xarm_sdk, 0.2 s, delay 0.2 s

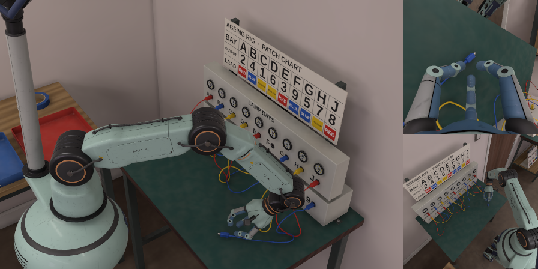R 402 -222 813, -43 47 -77, 37 87 33, 25, tips 0 -20 147, 18 11 147, -17 11 146. Base. Camera -317 -1074 2090, 44 64 -63, 82 -57 0
arm.set_servo_cartesian([401.8, -222.4, 813.2, 156.9, -33.6, 170.2])
arm.set_gripper_position(149)
arm.move_thumb(0.0, -20.3, 146.8)
arm.move_index(17.9, 10.6, 146.8)
arm.move_middle(-17.4, 10.6, 146.3)
base.move(0.0, 0.0, 0.0)

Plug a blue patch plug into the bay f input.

arm.set_servo_cartesian([387.6, -212.2, 790.9, 156.8, -33.6, 170.0])
arm.set_gripper_position(152)
arm.move_thumb(0.0, -21.0, 146.9)
